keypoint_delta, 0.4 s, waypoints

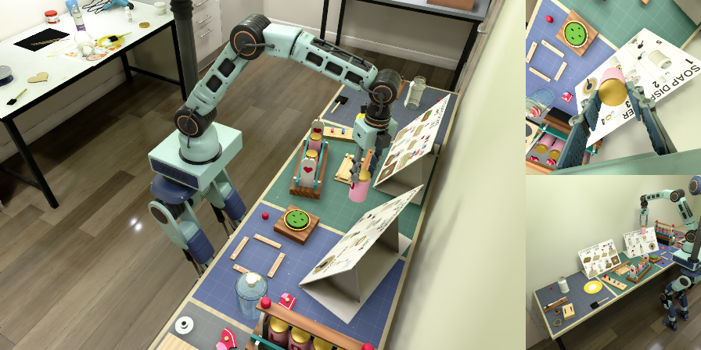R 296 769 799, 1 100 -1, 92 0 39, 45. Base. Camera 1141, 1 70 72, 100 -1 0

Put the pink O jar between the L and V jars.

R482539647505500512492500491 B500500500
